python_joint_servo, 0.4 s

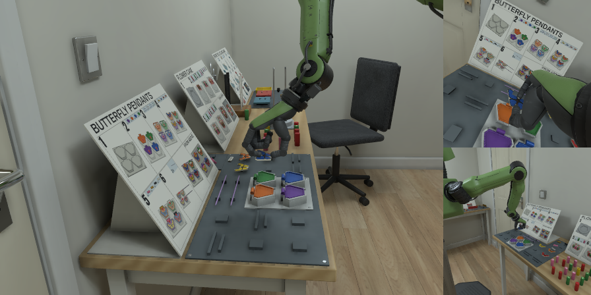R joints -54 132 127 -41 152, 454 -298 105, 7 16 -99, 96 -29 2, 9, tips 17 29 107, 18 63 108, 6 43 70, -10 41 62. Torso joints 678. Base. Camera 614 508 421, -7 -94 -32, -99 9 -6
arm.servo_j([-0.937, 2.309, 2.215, -0.714, 2.648])
arm.gripper.move(0.009)
arm.move_thumb(0.017, 0.029, 0.107)
arm.move_index(0.018, 0.063, 0.108)
arm.move_middle(0.006, 0.043, 0.070)
arm.move_ring(-0.010, 0.041, 0.062)
torso.move(0.678)
base.move(0.000, 0.000, 0.000)

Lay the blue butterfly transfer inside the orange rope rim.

arm.servo_j([-0.931, 2.302, 2.220, -0.715, 2.640])
arm.gripper.move(0.007)
arm.move_thumb(0.017, 0.029, 0.106)
arm.move_index(0.019, 0.061, 0.107)
arm.move_middle(0.006, 0.043, 0.071)
torso.move(0.638)
